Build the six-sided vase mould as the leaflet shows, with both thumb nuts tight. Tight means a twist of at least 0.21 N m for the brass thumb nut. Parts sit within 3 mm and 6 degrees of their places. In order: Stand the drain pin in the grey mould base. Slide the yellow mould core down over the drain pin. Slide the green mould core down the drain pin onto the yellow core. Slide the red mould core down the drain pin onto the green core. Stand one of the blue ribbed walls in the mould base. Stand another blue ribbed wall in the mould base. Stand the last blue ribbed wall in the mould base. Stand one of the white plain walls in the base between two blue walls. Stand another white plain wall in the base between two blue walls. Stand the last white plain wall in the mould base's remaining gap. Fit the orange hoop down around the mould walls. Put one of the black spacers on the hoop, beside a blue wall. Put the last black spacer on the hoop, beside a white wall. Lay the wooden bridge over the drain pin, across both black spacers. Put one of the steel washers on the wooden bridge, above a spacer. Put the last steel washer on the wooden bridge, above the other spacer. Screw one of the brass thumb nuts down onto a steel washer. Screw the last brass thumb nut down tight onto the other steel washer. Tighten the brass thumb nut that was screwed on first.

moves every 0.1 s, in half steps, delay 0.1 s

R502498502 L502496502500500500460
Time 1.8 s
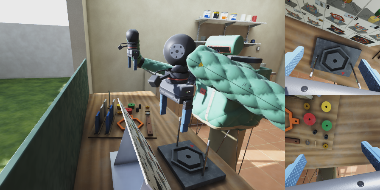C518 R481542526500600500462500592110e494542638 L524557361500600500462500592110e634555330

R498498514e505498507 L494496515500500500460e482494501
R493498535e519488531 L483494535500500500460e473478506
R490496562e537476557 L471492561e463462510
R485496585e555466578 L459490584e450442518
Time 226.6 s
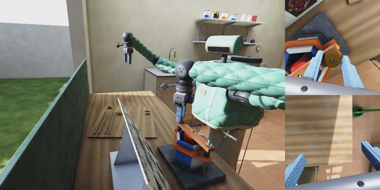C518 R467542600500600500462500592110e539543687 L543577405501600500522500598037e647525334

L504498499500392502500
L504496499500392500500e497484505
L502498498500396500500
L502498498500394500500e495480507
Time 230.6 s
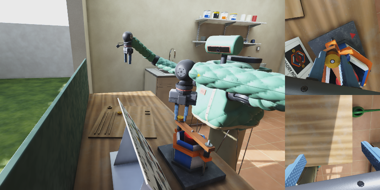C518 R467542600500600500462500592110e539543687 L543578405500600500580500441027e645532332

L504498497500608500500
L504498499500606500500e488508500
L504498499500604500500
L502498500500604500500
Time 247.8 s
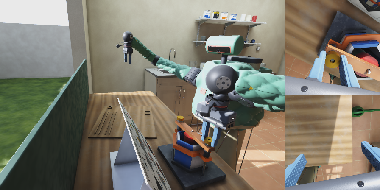C518 R467542600500600500462500592110e538543687 L557577362500600500466500594027e679538331

L502500500500608500500e492498499
L502500500500608500500
L502500500500610500500
L502500500500608500500e491502497
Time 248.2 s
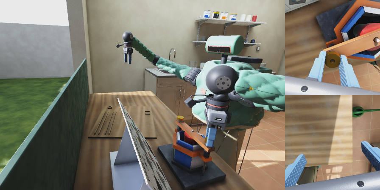C518 R467542600500600500462500592110e538543687 L557577362500600500555500583027e679539331

L502500500500608500500
L502500500500610500500e492496499
L502500500500610500500
L502500500500610500500
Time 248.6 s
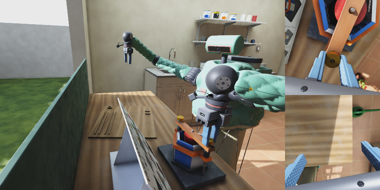C518 R467542600500600500462500592110e538543687 L557577362500600500599500516027e678540331

L502500500500610500500e491502497
L502500500500610500500
L502500500500612500500e492498499
L502500500500608500500
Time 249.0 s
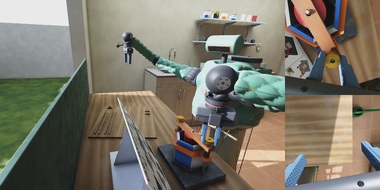C518 R467542600500600500462500592110e538543687 L557577362500600500577500437027e678541331

L502500500500608500500e492498499
L502500500500608500500
L502500500500594500500
L502500500500574500500
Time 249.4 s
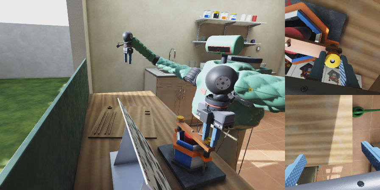C518 R467542600500600500462500592110e538543687 L557577362500600500511500401027e678542331

L502500500500542500500e494496499
hold
hold
hold
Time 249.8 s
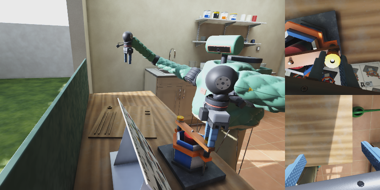C518 R467542600500600500462500592110e538543687 L557577362500600500492500400027e678542331

L502502500500500500514
L502502500500500500510
hold
L502500500
L502496500500474500500
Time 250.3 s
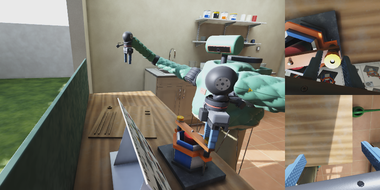C518 R467542600500600500462500592110e538543687 L557577362500600500492500400037e678542331

L504496501500432500500
L504496501500404500500e494490501
L502496500498396500500
L502496500498394500500
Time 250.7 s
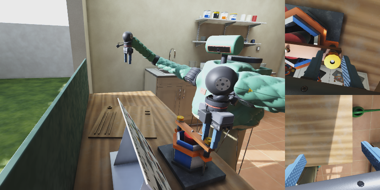C518 R467542600500600500462500592110e538543687 L557577362500600500553500415037e678541331

L502498502500394500500e494494499
L502498500500396500500
L502498500500394500500e494488501
L502498500500396500500
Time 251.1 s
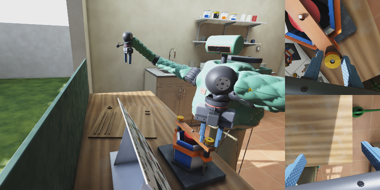C518 R467542600500600500462500592110e538543687 L557577362501600500595500469037e678540331

L502496502500396500500
L502498502500396500500e494494499
L502498500500394500500
L502496500500396500500e494488501
